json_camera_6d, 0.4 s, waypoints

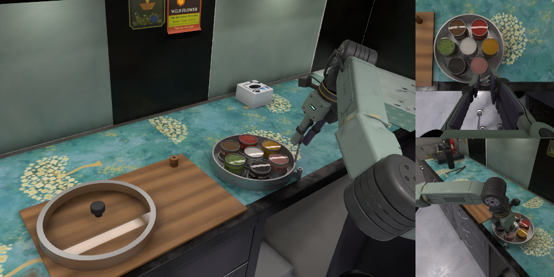R 237 -4 951, -28 65 71, 79 -26 55, 20. Camera 1440, 7 -85 -51
{"arm": {"position": [0.237, -0.004, 0.951], "rotation": [-0.545, -0.715, 0.438, 0.790, -0.263, 0.554], "gripper": 0.020}}

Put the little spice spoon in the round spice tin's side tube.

{"arm": {"position": [0.253, 0.006, 0.957], "rotation": [-0.549, -0.710, 0.442, 0.791, -0.270, 0.549], "gripper": 0.018}}
